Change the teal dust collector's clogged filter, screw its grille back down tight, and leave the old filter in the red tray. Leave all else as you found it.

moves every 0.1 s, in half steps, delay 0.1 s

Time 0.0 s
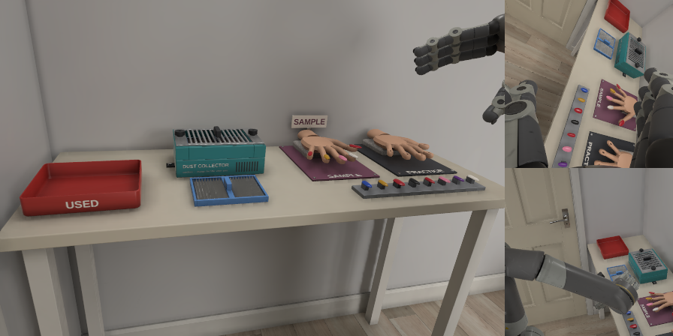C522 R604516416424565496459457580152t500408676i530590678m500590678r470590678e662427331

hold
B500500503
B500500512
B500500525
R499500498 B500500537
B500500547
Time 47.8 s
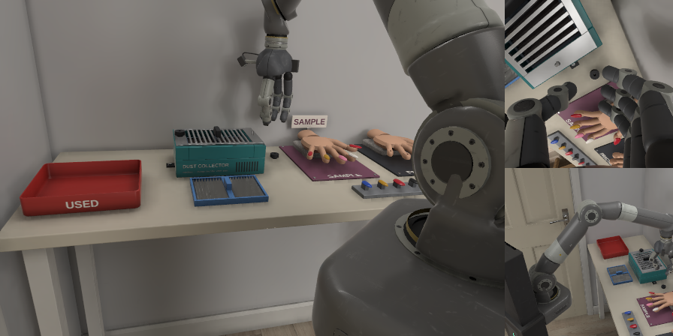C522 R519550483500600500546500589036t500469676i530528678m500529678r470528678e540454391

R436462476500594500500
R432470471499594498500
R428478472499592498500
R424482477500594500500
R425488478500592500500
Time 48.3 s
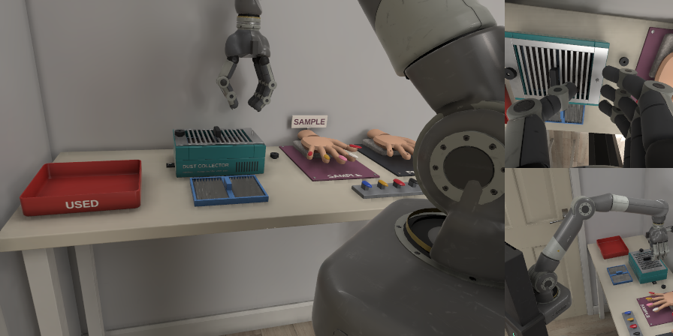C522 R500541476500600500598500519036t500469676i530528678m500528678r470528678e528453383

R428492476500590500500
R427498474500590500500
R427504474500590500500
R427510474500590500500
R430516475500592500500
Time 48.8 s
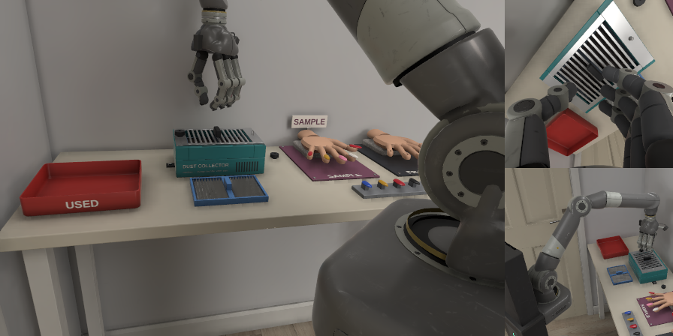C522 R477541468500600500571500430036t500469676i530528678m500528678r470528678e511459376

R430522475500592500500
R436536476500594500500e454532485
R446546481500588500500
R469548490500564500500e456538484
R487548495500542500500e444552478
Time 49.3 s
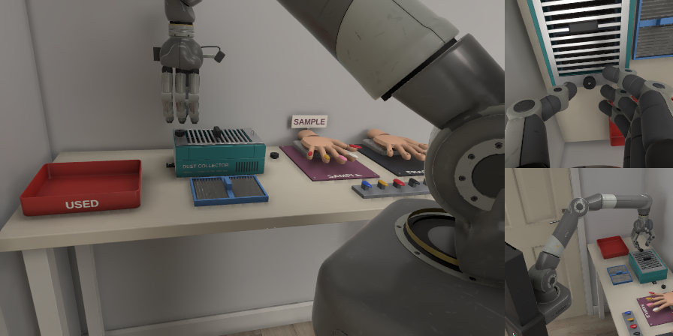C522 R462550463500600500503500400036t500469676i530528678m500528678r470528678e501466373

R493540497501524502500e449550479
R497526499501510502500e469532487
R503512501e487514495
hold
R499502498500498500500
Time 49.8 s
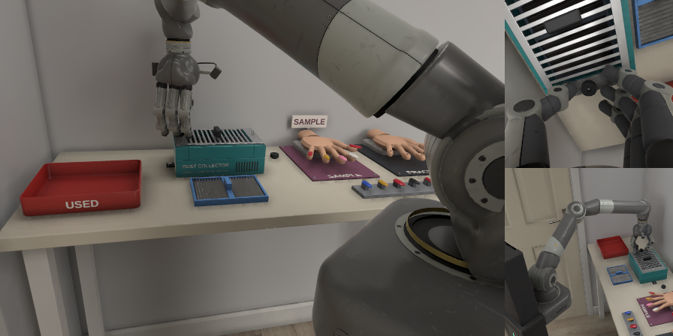C522 R461557463500600500487500401036t500469676i530528678m500528678r470528678e490476369

hold
Rt500501500i500499500
Rt500509500i500491500m500491500r500491500
R498500501500498500500t500512500i500488500m500488500r500488500e494508499
R498502501500496500500t500508500i500494500m500493500r500493500e494510499
Rt500504499i500497499m500498499
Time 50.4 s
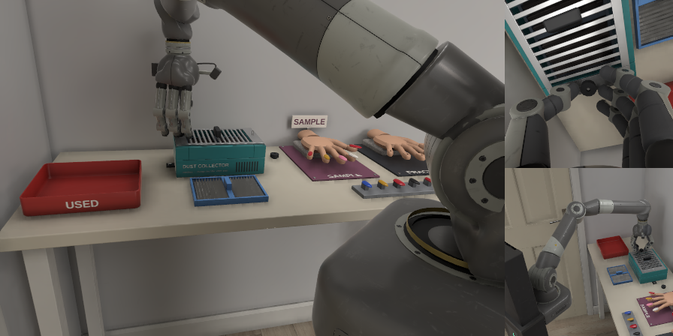C522 R461558462500600500489500401022t500476676i530520678m500521678r470520678e490478368

R500500500500498500500t500508496i500497498m500496498r500499498
R500502500500496500500t500513494i500494497m500493497r500496497
R500502500500496500500i500495498r500496498
R501500497500496500500t500512496i500496499m500491497r500496499
R501500497500488500500
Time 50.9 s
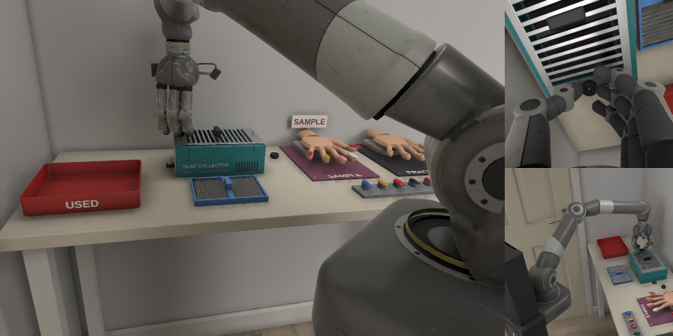C522 R461558463500600500491500400019t500479674i530514676m500522678r470517676e490478369

R499500498500474500500
R499500498500458500500
R499500496500442500500m500490497
R499500496499426498500i500499500
R501502497499410498500
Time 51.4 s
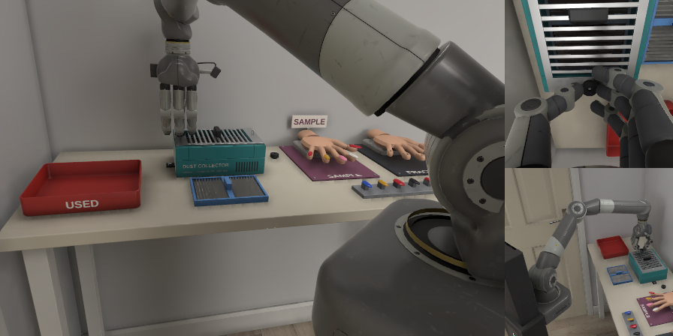C522 R461558463500600501523501403019t500480675i530513675m500522678r470514675e492475369

R501502497498400501500t500512496
R501500497498398501500
R501502497500398500500m500490497
R502502496500398500500m500489497r500499500
R503502498500398500500
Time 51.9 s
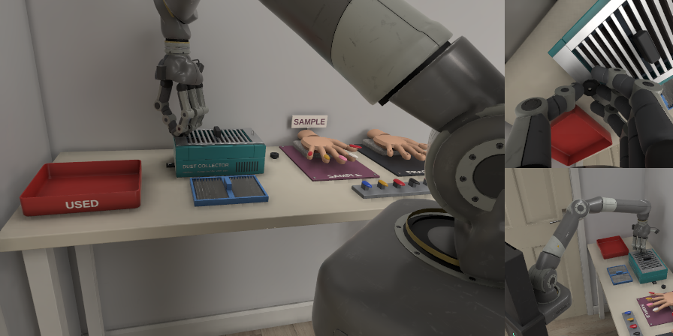C522 R461558463500600500591500459019t500480675i530512675m500522678r470514675e499469373

R502502499500398500500m500488497
R502502499500398500500
R503502501500398500500
R503502501500398500500
R503502501500400500500
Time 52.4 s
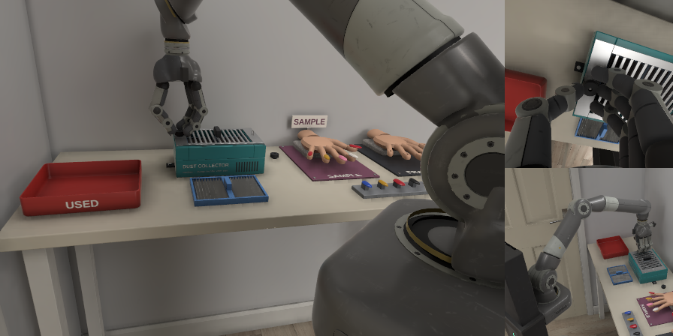C522 R461557462500600500585500553019t500481675i530512675m500523678r470513675e505465377

R503502501500400500500
R501502502499398498500
R501502502499398498500
R501502502500398500500i500499500m500486495
R499502503498398501500
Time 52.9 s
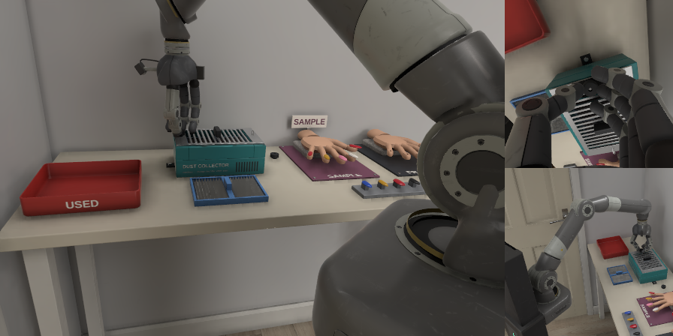C522 R461557462500600500494500600019t500481675i530512675m500523679r470513675e513462382

R499502503498400501500
R498502501500400500500
R498502501500400500500
R498502501500400500500
R497502499498398501500
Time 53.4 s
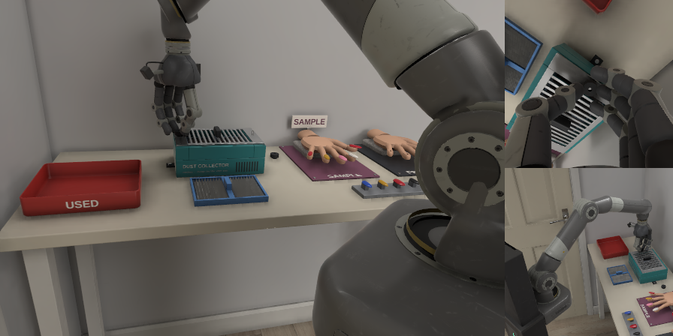C522 R461557462500600500414500551018t500480675i530511675m500522678r470513675e519461386

R497502499498398501500
R497502499500400500500
R496502498500400500500
R496502498498398501500
R496502498498398501500
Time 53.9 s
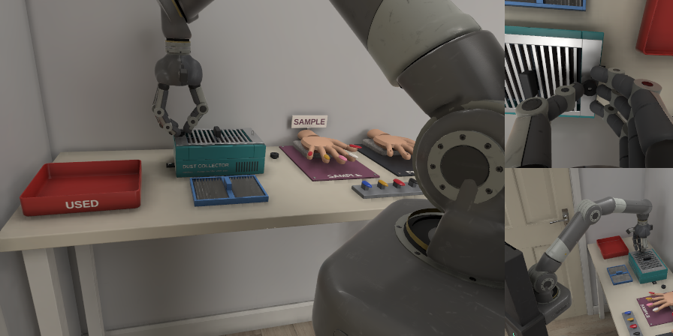C522 R461557463500600500406500467018t500480675i530511675m500522678r470513675e523462390

R498502497500400500500
R498504497500400500500
R498504497498398501500
R499502496497398499500
R499502496499400498500
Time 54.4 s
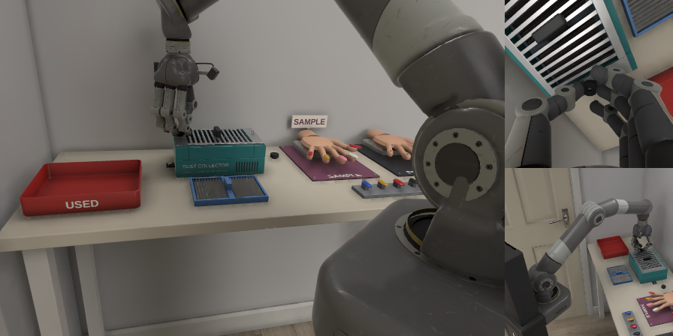C522 R461557463500600500475500403018t500480675i530511675m500522678r470513675e527463394

R499504496500428500500
R499504496498468501500
hold
hold
R500500500500500500500
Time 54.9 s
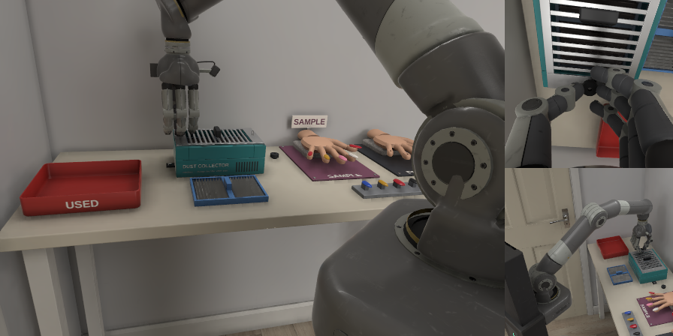C522 R461557463500600500528500404018t500480675i530511675m500522678r470513675e529464396

R500500500
hold
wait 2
R501502497500504500500t500506498m500493498
R501504494499510498500t500501500m500499500
R501504494499524498500t500499500i500501500m500501500r500501500
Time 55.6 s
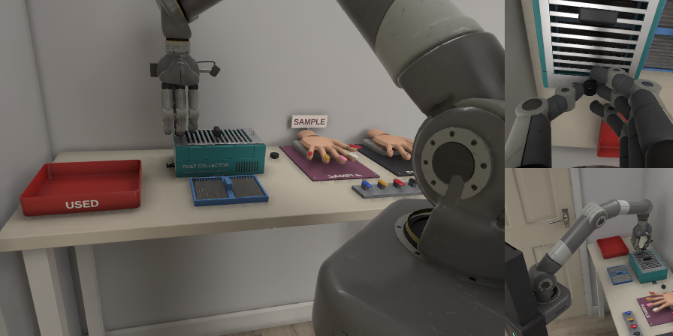C522 R461557463500600500526501403019t500480675i530511675m500522678r470513675e529463395

R501504497500542500500t500498499i500503500m500503500r500503500
R501502497500568500500t500498499i500505500m500504500r500505500
R501502497500592500500t500494500i500511501m500507500r500508501
R502502499500602500500t500493500i500511502m500504500r500509502
R502500499500602500500t500493501i500510502m500501500r500508502
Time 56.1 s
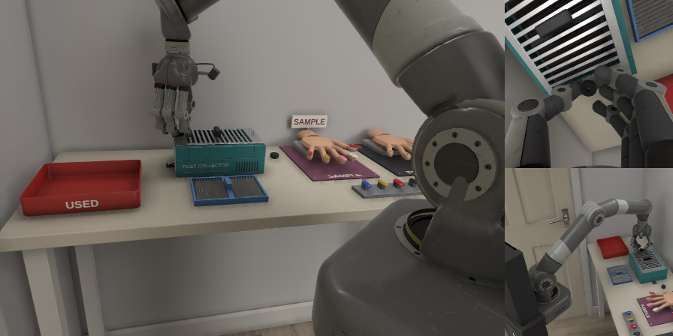C522 R461558462500600500466500406030t500474675i530518676m500527678r470519676e527463393

R500498500500600500500t500497501r500506502
R498498501500600500500i500504501
R500500500500602500500t500501500
R500500500500600500500
R500500500500600500500r500501500
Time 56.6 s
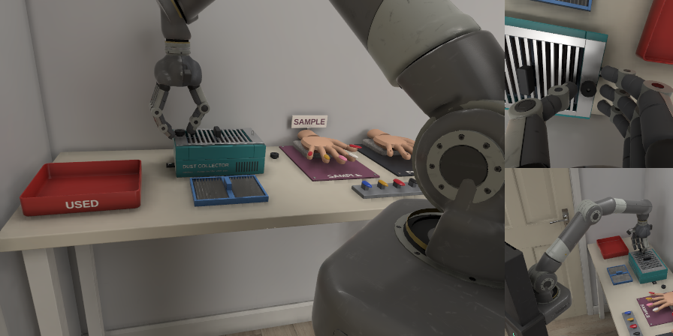C522 R461558462500600500403500476034t500470676i530526678m500527678r470526678e523462390

R500500500500600500500
R500500500500602500500
R500500500500604500500
R500500500500606500500
R500500500500606500500
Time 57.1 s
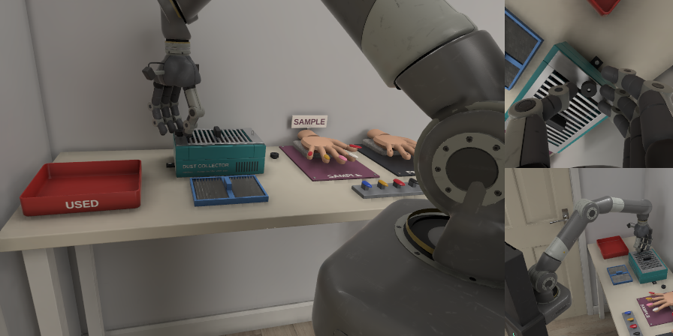C522 R461558462500600500427500568034t500471676i530526678m500527678r470527678e518462386

R500500500500604500500
R500500500500604500500
R500500500500606500500
R500500500502606499500
R500500500502606499500
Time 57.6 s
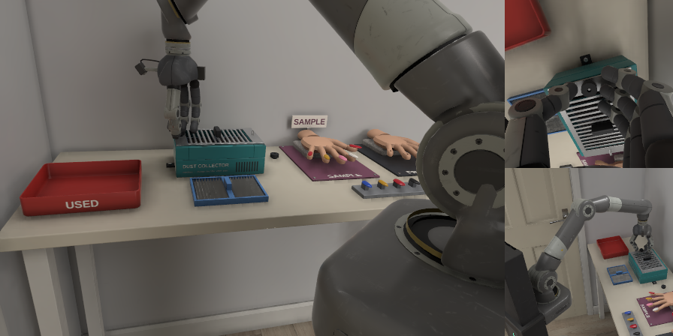C522 R461558463500600500520500598034t500471676i530526678m500527678r470527678e512463382

R499500498500606500500
R502500499500604500500
R500500500500604500500
R500500500500606500500
R500498500500606500500
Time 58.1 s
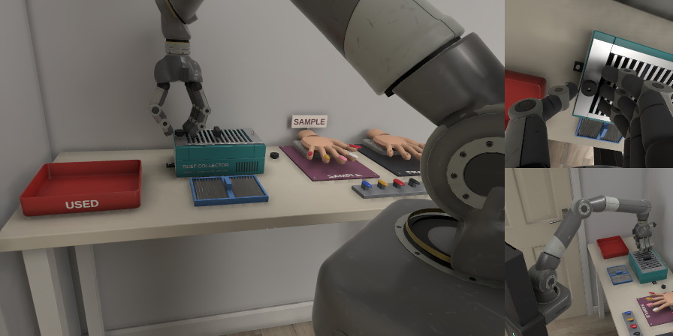C522 R461558462500600500594500534034t500471676i530526678m500527678r470527678e505465377

R500500500500606500500
R500500500500606500500
R500500500500604500500
R500500500500604500500
R500500500499606498500
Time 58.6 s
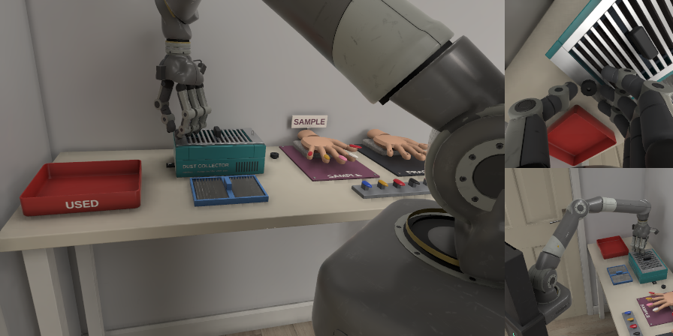C522 R461557462500600500578500437034t500471676i530526678m500527678r470527678e498469373

R500502500499606498500
R500500500502592499500
R500500500500572500500
R500500500500556500500
R501500502500552500500e480524492
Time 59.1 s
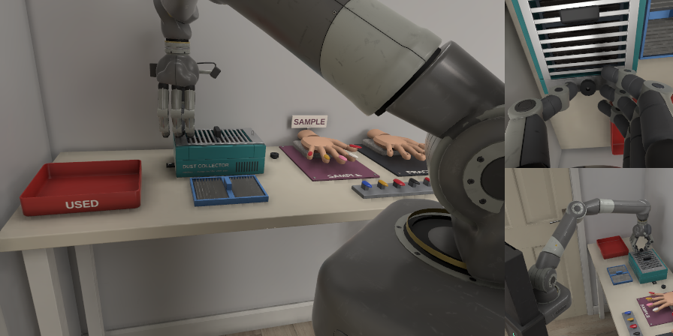C522 R461558462500600500499500400034t500471676i530526678m500527678r470527678e491476369

R500500500500540500500e476530490
R499500498500518500500
hold
hold
hold
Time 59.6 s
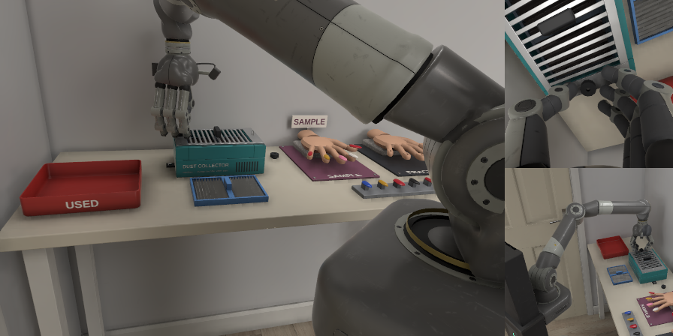C522 R461557462500600500480500402034t500471676i530526678m500527678r470527678e488480368

R500502500500496500500t500505500i500495500m500495500r500495500e494508499
Re492512498
R500500500500496500500t500505500m500495500
R500500500500494500500t500505500i500495500m500495500r500495500
R500500500500494500500t500499500i500495500m500495500r500495500
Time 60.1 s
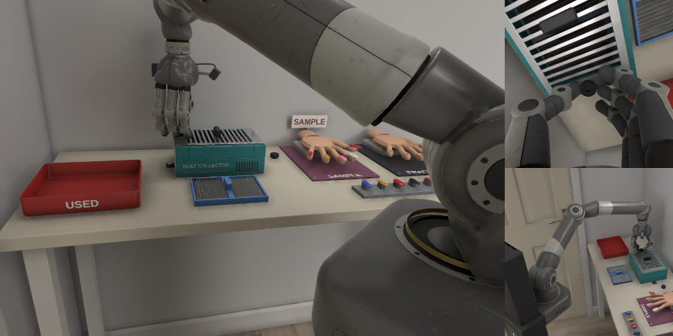C522 R461558462500600500483500401025t500475676i530522678m500522678r470522678e487481367

R500500500500488500500t500501500i500501500m500499500r500501500
R500500500500472500500t500506498i500500499m500498499r500500499
R500500500500452500500t500511496i500498499m500496498r500498499
R500500500500426500500t500513496i500496499m500494498r500496499
R499498498500404500500t500511496i500496499m500494498r500496499
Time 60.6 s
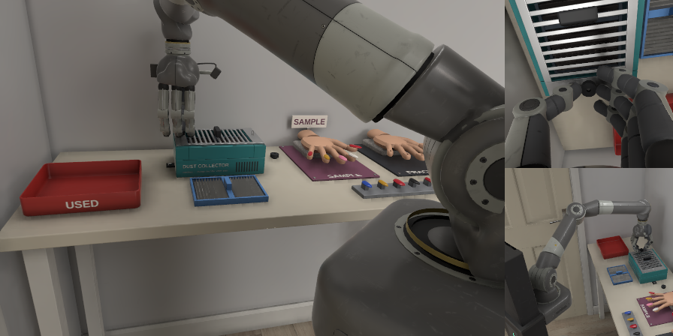C522 R461558463500600500513500401021t500477675i530519677m500521678r470519677e489479368

R501498497500396500500i500497499m500492498r500497499
R501500497500394500500r500497499
R502500499500394500500t500510497i500498500
R502500499500396500500
R502500499500396500500m500491497
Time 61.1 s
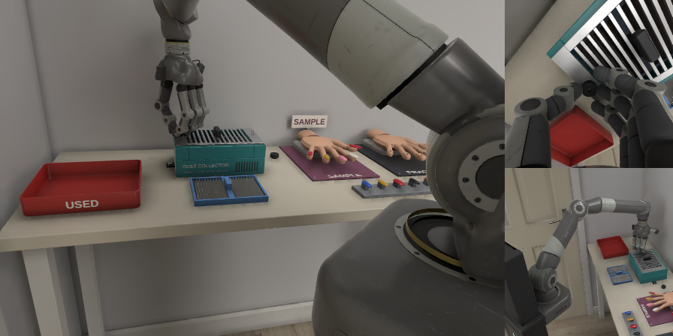C522 R461558463500600500591500458020t500479675i530515676m500522678r470515676e496472372

R502498499500394500500t500510497m500490497
R502500499500394500500i500499500r500499500
R502500499500396500500
R502500499498396501500m500489497
R503500501498396501500
